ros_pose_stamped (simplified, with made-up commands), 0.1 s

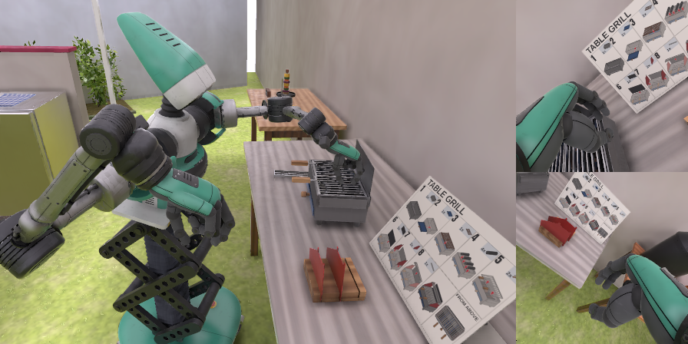R 345 -457 365, 0 0 -100, 91 42 0, 32, tips 15 23 124, 24 71 126, 6 71 125, -10 41 66, -21 40 60. L 590 77 234, 11 3 -99, -96 -25 -11, 20, tips 15 -30 124, 23 -64 125, 6 -65 125, -10 -40 66, -21 -39 59. Base. Camera 543 -854 709, -22 86 -45, 97 26 2
right_pose: {position: {x: 0.3450, y: -0.4575, z: 0.3647}, orientation: {x: 0.537, y: 0.843, z: 0.000, w: 0.002}}
right_gripper: {position: 0.0324}
right_thumb: {thumb_x: 0.0154, thumb_y: 0.0233, thumb_z: 0.1242}
right_index: {index_x: 0.0236, index_y: 0.0705, index_z: 0.1256}
right_middle: {middle_x: 0.0062, middle_y: 0.0708, middle_z: 0.1251}
right_ring: {ring_x: -0.0098, ring_y: 0.0405, ring_z: 0.0658}
right_little: {little_x: -0.0210, little_y: 0.0395, little_z: 0.0596}
left_pose: {position: {x: 0.5898, y: 0.0772, z: 0.2336}, orientation: {x: -0.791, y: 0.609, z: -0.032, w: 0.045}}
left_gripper: {position: 0.0197}
left_thumb: {thumb_x: 0.0150, thumb_y: -0.0296, thumb_z: 0.1242}
left_index: {index_x: 0.0234, index_y: -0.0639, index_z: 0.1251}
left_middle: {middle_x: 0.0062, middle_y: -0.0645, middle_z: 0.1255}
left_ring: {ring_x: -0.0100, ring_y: -0.0402, ring_z: 0.0662}
left_little: {little_x: -0.0211, little_y: -0.0394, little_z: 0.0594}
base: {forward: 0.0000, left: 0.0000, turn_left: 0.000}

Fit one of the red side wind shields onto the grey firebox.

right_pose: {position: {x: 0.3448, y: -0.4577, z: 0.3651}, orientation: {x: 0.537, y: 0.843, z: 0.001, w: 0.002}}
right_thumb: {thumb_x: 0.0153, thumb_y: 0.0234, thumb_z: 0.1242}
right_middle: {middle_x: 0.0063, middle_y: 0.0702, middle_z: 0.1254}
right_ring: {ring_x: -0.0098, ring_y: 0.0405, ring_z: 0.0653}
right_little: {little_x: -0.0208, little_y: 0.0396, little_z: 0.0598}
left_pose: {position: {x: 0.5772, y: 0.0260, z: 0.2212}, orientation: {x: -0.792, y: 0.608, z: -0.033, w: 0.043}}
left_gripper: {position: 0.0200}
left_thumb: {thumb_x: 0.0150, thumb_y: -0.0291, thumb_z: 0.1242}
left_index: {index_x: 0.0233, index_y: -0.0639, index_z: 0.1251}
left_middle: {middle_x: 0.0062, middle_y: -0.0646, middle_z: 0.1255}
left_little: {little_x: -0.0216, little_y: -0.0391, little_z: 0.0595}
base: {forward: -0.0001, left: -0.0002, turn_left: 0.000}
